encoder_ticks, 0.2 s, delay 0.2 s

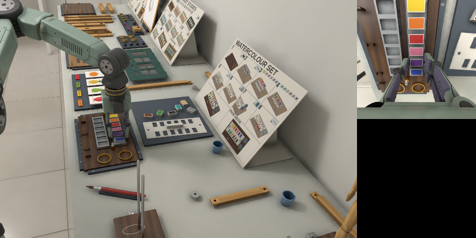R joints -85 108 90 131 76 78 -134, 569 111 41, 0 0 -100, 100 -1 0, 35. Torso joints 568. Base. Camera 460 -692 667, 30 76 -58, 94 -32 7
1085,3281,3067,3537,2909,2939,521,35,568,0,0,2048

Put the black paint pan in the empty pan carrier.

1081,3289,3050,3535,2893,2947,525,35,568,0,0,2048
